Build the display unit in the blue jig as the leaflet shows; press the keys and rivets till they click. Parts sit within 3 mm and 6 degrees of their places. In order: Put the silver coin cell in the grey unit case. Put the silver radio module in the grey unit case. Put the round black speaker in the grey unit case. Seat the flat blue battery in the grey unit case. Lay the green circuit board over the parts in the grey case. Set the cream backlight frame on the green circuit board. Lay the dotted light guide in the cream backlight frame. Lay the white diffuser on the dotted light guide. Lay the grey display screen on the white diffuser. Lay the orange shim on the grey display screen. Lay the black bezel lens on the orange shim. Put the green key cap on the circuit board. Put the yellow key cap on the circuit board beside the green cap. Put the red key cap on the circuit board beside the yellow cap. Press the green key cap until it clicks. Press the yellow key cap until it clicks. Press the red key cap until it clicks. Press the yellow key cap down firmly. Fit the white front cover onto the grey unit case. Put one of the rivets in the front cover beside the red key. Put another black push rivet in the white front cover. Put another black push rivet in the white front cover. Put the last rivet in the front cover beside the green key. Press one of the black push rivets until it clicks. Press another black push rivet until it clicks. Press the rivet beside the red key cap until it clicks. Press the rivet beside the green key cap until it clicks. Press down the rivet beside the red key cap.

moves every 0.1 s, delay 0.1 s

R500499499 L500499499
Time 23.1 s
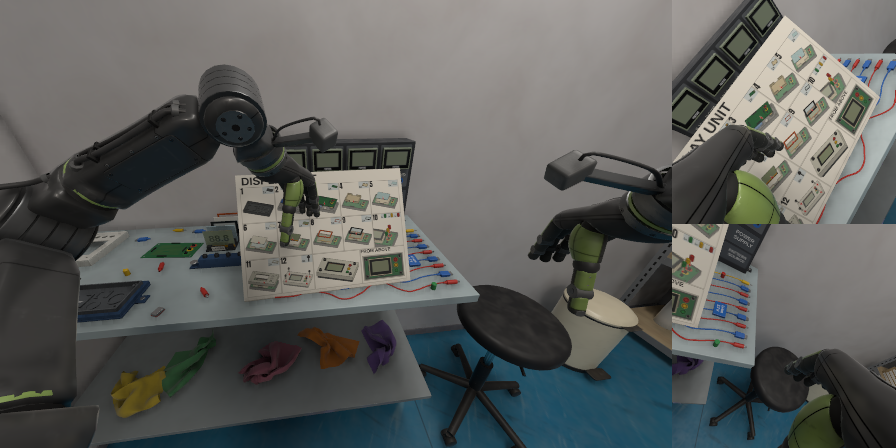C528 R578555311500600499533501595096t515488623i521606624m504606625r487607622l472604602e622537240 L482548341500600500467500406096t515512623i521394624m504394625r487393622l472396602e405534308 E519528

R500497499 L500497499
R500494499e500495500 L500494499e500495500
R499488499e500489500 L500488499e499489500
R499483499e500484500 L500483499e499484500
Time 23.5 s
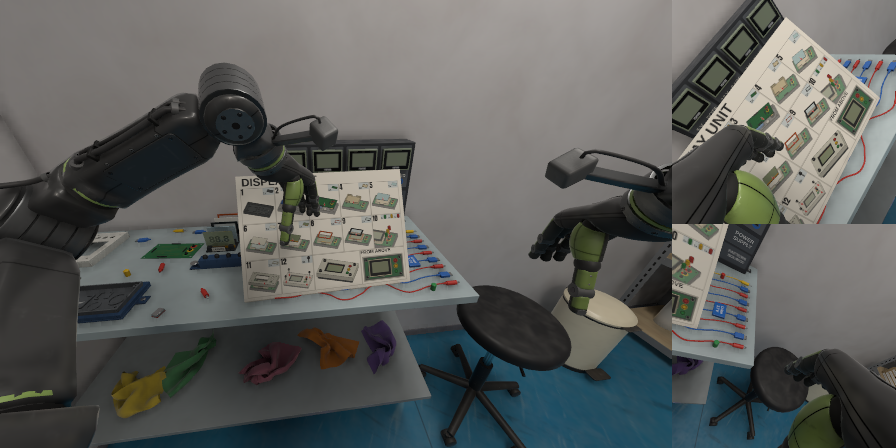C528 R578555311500600499533501595096t515488623i521606624m504606625r487607622l472604602e622537240 L482548341500600500467500406096t515512623i521394624m504394625r487393622l472396602e405533308 E519528

R500480499e500481500 L500479499e500481500
R500475499e499479500 L500475499e501479500
R500477499e499480500 L500477498e501480500
R500480499e500482500 L499480498e500482500
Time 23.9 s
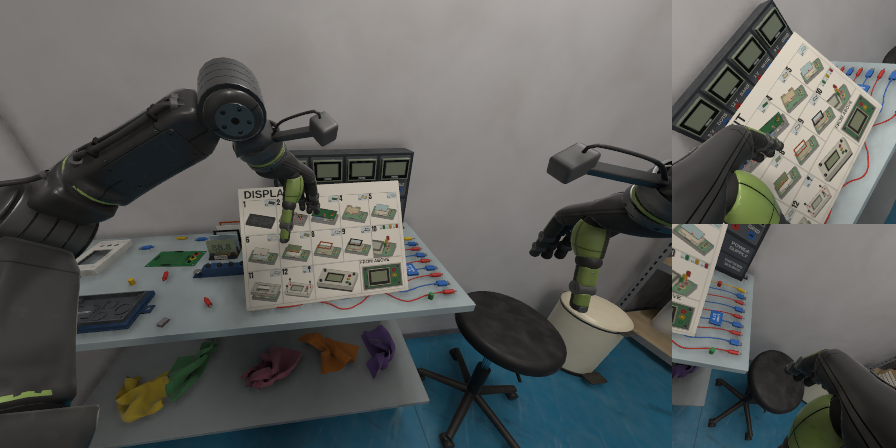C528 R578553311500600499533501595096t515488623i521606624m504606625r487607622l472604602e622537240 L482547341500600500467500406096t515512623i521394624m504394625r487393622l472396602e405534308 E519528

R500481498e500482500 L499480499e500482500
R500481498e500482500 L500481499e500482500
R500481499e500482500 L500482499e500482500
R500481499e500482500 L500482499e499482500
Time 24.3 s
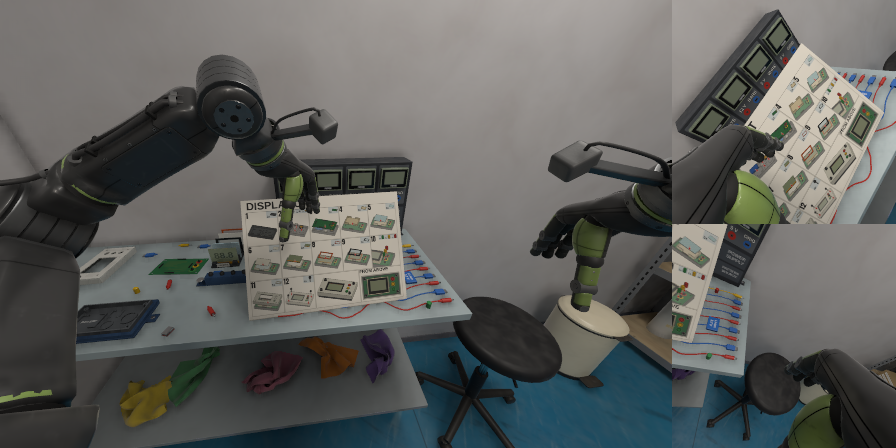C528 R578553311500600499533501595096t515488623i521606624m504606625r487607622l472604602e622536240 L482547340500600500467500406096t515512623i521394624m504394625r487393622l472396602e405533308 E519528

R499480499e500481500 L500480499e500481500
R499480499e500481500 L500480498e500481500
R500481499e500482500 L499480498e500482500
R500482499e500483500 L499481499e500483500
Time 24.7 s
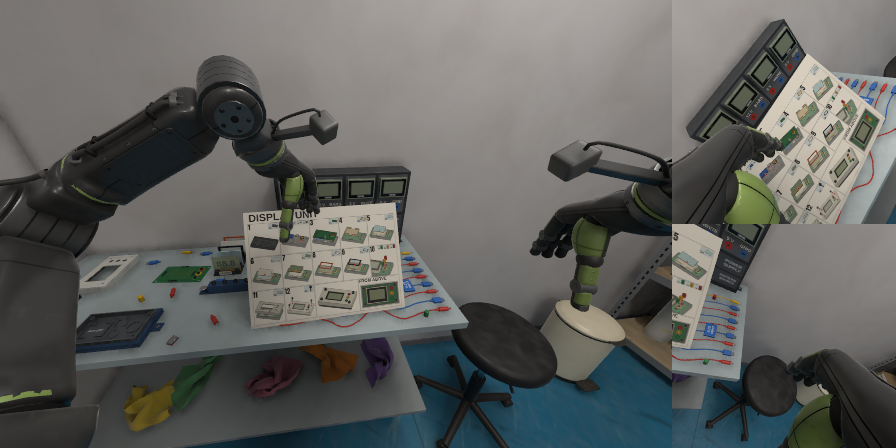C528 R578553311500600499533501595096t515488623i521606624m504606625r487607622l472604602e621537240 L482547340500600500467500406096t515512623i521394624m504394625r487393622l472396602e405534307 E519528

R500482498e500483500 L500482499e500483500
R500481498e500483500 L500482499e500482501
R500480499e500481500 L500480499e500481501
R500480499e500480500 L500479499e500480500
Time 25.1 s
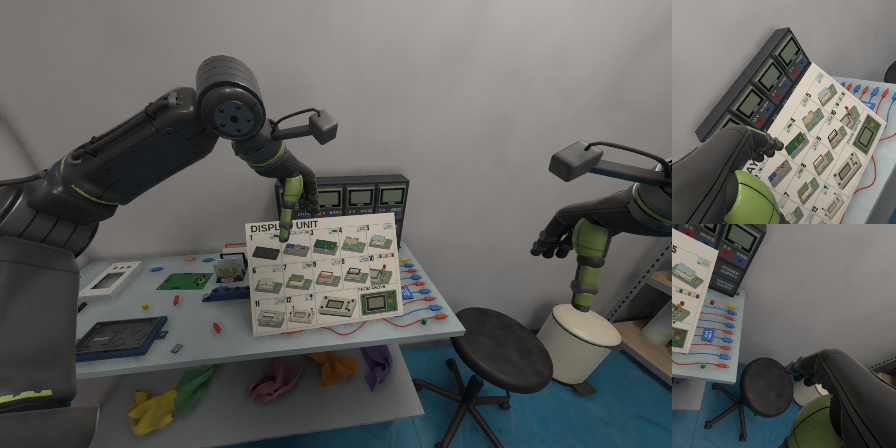C528 R578553311500600499533501595096t515488623i521606624m504606625r487607622l472604602e622536240 L482547340500600500467500406096t515512623i521394624m504394625r487393622l472396602e405533308 E519528

R499481499e500481500 L500481499e500481500
R499480499e500481500 L500481498e500481500
R500480499e500481500 L499480498e500481500
R500480499e500482500 L499479499e500481500
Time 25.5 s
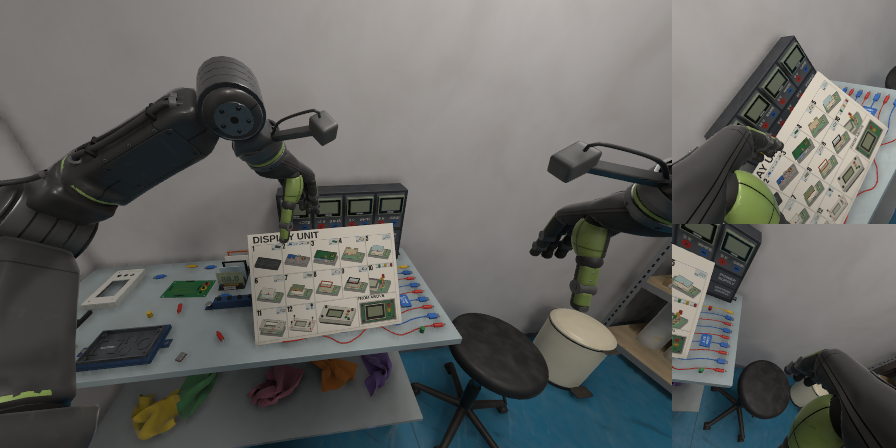C528 R578553311500600499533501595096t515488623i521606624m504606625r487607622l472604602e621537240 L482547340500600500467500406096t515512623i521394624m504394625r487393622l472396602e405534307 E519528

R500481498e500482500 L500481499e500482501
R500483498e501482500 L500484499e499482501
R500488499e501485499 L500488499e498485500
R499493499 L500493499
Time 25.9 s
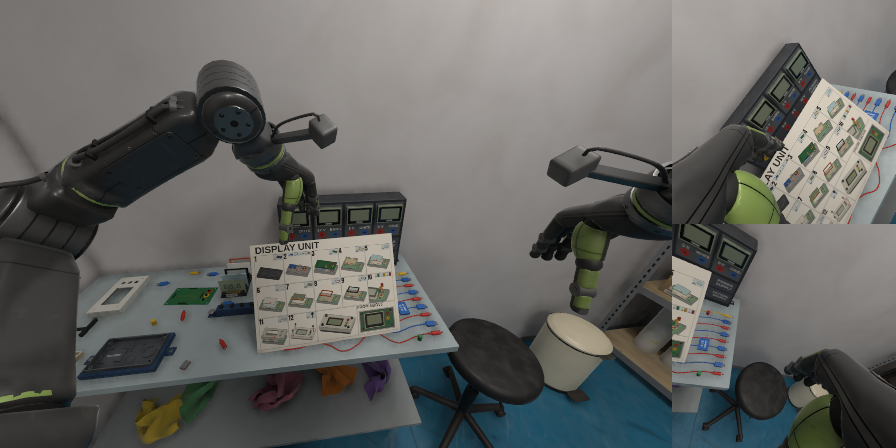C528 R578555311500600499533501595096t515488623i521606624m504606625r487607622l472604602e622537239 L482548340500600500466500406096t515512623i521394624m504394625r487393622l472396602e405534307 E519528

hold
hold
R500498499
hold
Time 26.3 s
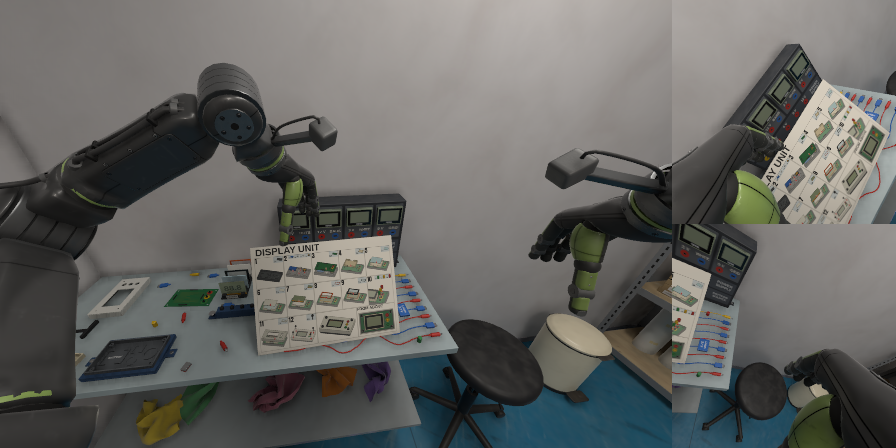C528 R578555311500600499533501595096t515488623i521606624m504606625r487607622l472604602e622537239 L482548340500600500467500406096t515512623i521394624m504394625r487393622l472396602e405533307 E519528

hold
B501501503
B505505513
L499499499 B511511528
B516517542
